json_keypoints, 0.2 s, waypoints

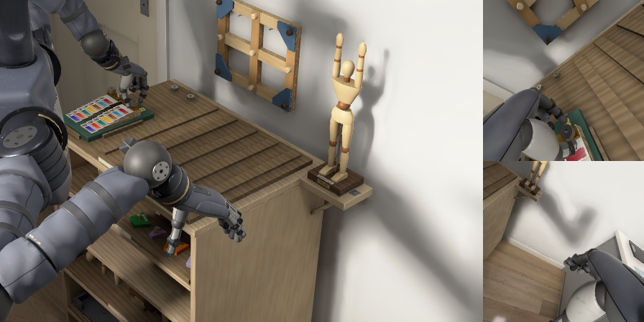R 341 -360 256, 0 0 -100, 94 34 0, 96, tips 15 -12 123, 21 106 124, 4 106 125, -13 107 122, -28 104 102. L 324 516 77, 0 -1 -100, -86 -51 0, 14, tips 16 -26 124, 15 -68 125, 6 -44 72, -10 -41 61, -22 -39 56. Base. Camera 126 -1453 1109, 21 82 -53, 97 -23 4
{"right": {"points": [340.9, -360.0, 376.5, 286.6, -379.9, 256.4, 395.6, -340.3, 256.6], "thumb": [15.0, -12.0, 123.1], "index": [21.1, 105.6, 124.2], "middle": [4.0, 106.3, 125.3], "ring": [-12.5, 106.7, 121.6], "little": [-28.2, 104.4, 102.2]}, "left": {"points": [323.9, 516.7, 196.9, 309.6, 507.2, 76.9, 339.1, 524.9, 76.9], "thumb": [15.6, -26.2, 124.4], "index": [15.4, -67.8, 125.4], "middle": [6.3, -43.6, 71.5], "ring": [-9.9, -41.3, 61.3], "little": [-21.7, -39.5, 56.2]}, "base": [0.0, 0.0, 0.000]}

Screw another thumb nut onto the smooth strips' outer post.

{"right": {"points": [340.7, -359.6, 376.7, 286.5, -379.6, 256.6, 395.5, -339.9, 256.9]}, "left": {"points": [324.0, 517.3, 196.7, 315.4, 502.9, 76.6, 333.3, 532.2, 76.7], "thumb": [15.7, -26.1, 124.5], "index": [15.3, -67.6, 125.4], "middle": [5.9, -43.2, 72.6], "ring": [-9.9, -41.2, 62.8], "little": [-21.5, -39.3, 57.3]}, "base": [-0.1, 0.0, 0.000]}
